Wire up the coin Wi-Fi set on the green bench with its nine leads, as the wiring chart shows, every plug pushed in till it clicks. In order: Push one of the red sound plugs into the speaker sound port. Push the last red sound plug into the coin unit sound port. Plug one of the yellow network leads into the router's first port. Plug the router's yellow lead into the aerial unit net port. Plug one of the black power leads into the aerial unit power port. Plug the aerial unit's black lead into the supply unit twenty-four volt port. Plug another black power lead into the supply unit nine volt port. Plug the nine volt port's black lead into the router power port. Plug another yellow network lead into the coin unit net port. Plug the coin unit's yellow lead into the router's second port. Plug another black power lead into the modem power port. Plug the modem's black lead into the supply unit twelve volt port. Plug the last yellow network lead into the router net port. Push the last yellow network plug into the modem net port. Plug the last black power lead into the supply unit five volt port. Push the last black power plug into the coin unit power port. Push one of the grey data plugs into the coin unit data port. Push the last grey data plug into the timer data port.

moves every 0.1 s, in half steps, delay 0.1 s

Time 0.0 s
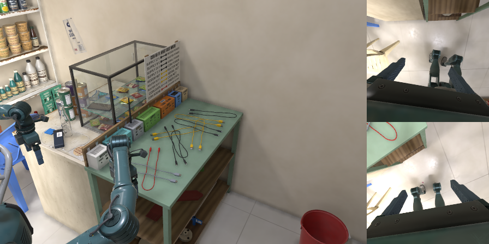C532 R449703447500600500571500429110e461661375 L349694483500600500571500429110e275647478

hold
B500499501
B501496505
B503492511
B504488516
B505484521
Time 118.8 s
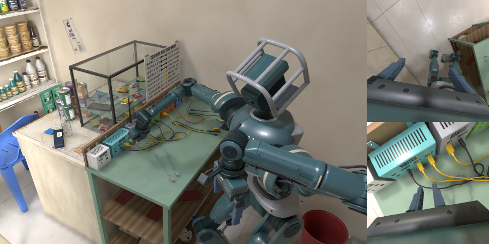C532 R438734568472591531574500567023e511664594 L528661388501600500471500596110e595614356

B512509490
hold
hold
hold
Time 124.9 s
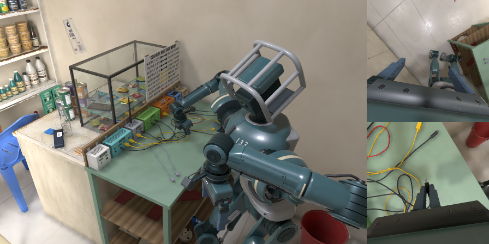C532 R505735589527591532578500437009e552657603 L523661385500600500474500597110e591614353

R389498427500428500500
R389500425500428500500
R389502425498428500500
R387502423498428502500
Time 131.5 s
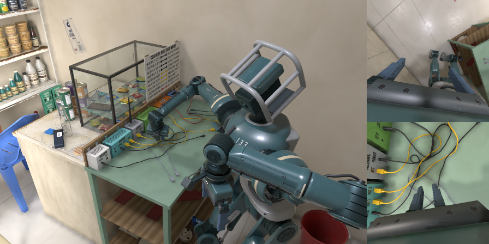C532 R475735577509591540597501477022e526662599 L523661385500600500474500597110e591615353

R612500569500572498500e598482522
R608502569500566498500e604486513
R608504569500562498500e603484505
R606506571500558498500e600482497
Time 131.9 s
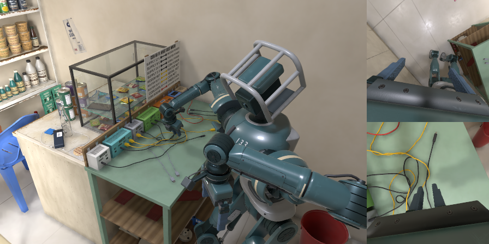C532 R502735593530591528568500426022e553656603 L523661385500600500474500597110e591615353

R598510566500548500500e592482492
R592514562502538500500e577488487
R572518548502524500500e553490487
R553518538500512498500e537494491
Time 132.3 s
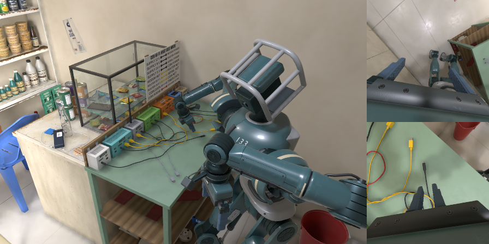C532 R520737605537591517542500409022e566654602 L523661385500600500474500597110e590614352

R528512522
R511506509500500500500
R502502502
hold
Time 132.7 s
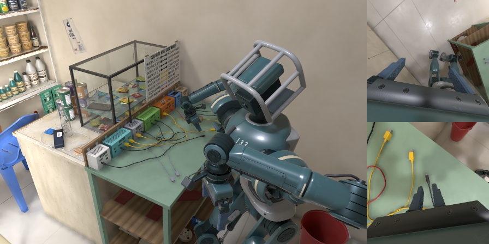C532 R528740611539591515537500407022e572653600 L523661385500600500474500597110e591615353

R500500500
hold
R502502500
R512516505
R521530510
R523540510
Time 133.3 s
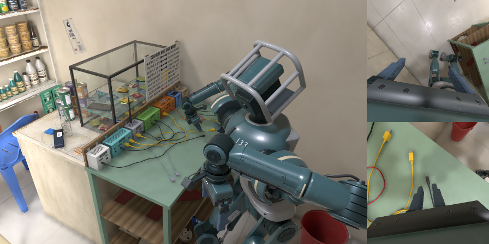C532 R530743611539591515537500407022e572653600 L523661385500600500474500597110e591615353

R521544508502498500500
R515542507
R506536503500500500500e488514505
R502528502 Le500498500
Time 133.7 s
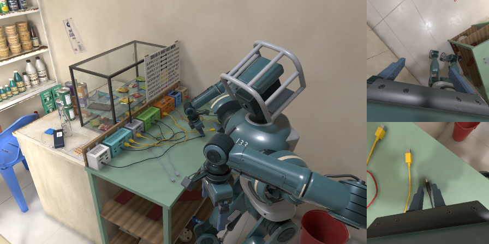C532 R534752613539591516537500407022e570655601 L523661385500600500474500597110e591614352

R500520500500500500477e490504503
R502510500e492500501
Re500500500
hold
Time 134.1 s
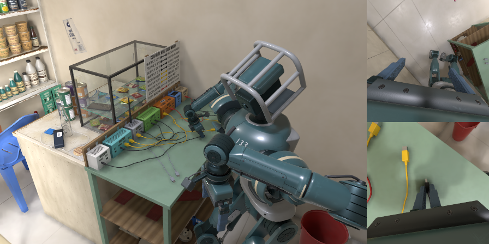C532 R534755613539591516538500407010e569656601 L523661385500600500474500597110e591615353

hold
hold
hold
hold
R496478502
